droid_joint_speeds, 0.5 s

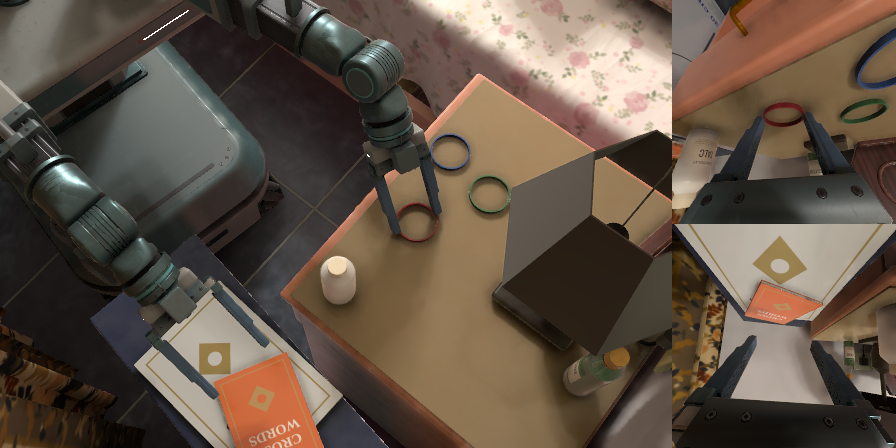R joints -7 2 29 0 -32 0, 678 -89 82, 84 11 -53, -13 99 0, 80. L joints 14 24 55 19 -58 -32, 656 251 17, 58 -14 -80, 23 97 0, 58. Torso joints 319. Camera 917 -79 1019, -30 21 -93, 64 77 -3

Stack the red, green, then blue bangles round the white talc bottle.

[0.00, 0.000, 0.000, 0.00, 0.00, 0.00, 0.00, 0.00, -0.001, -0.001, 0.00, 0.00, 0.00, 0.32, 0.047]
